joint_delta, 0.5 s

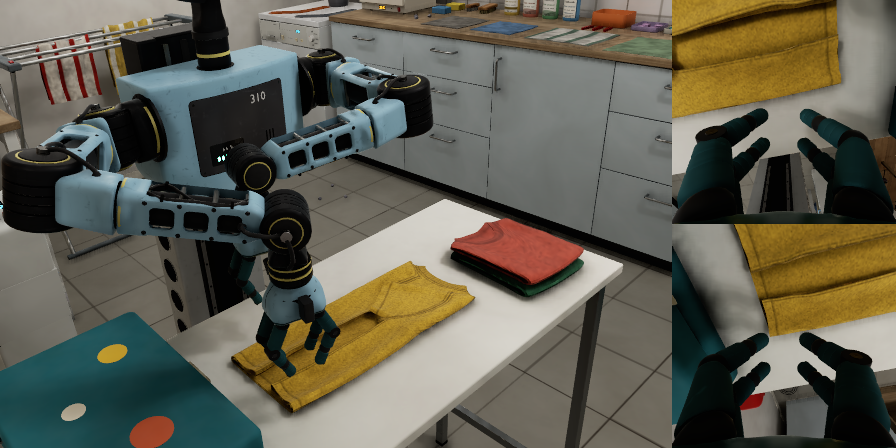R joints 102 42 -110 100 97 -77 -22, 483 -172 98, -1 0 -100, 22 97 0, 31, tips 19 -23 131, 19 24 131, -19 23 131, -19 -24 131. L joints 91 -2 -96 102 -90 84 1, 299 -103 98, 0 0 -100, -22 -98 0, 32, tips 18 24 132, 19 -24 131, -19 -24 131, -19 24 131. Torso joints 662. Base. Camera 1086 -567 688, -69 55 -47, 65 76 -6

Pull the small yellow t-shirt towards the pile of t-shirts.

R480490493477489520260501t500500500i500499500m500501501r500500500 L477409485380488488701500i500500500m500500500r500501500 B500500500
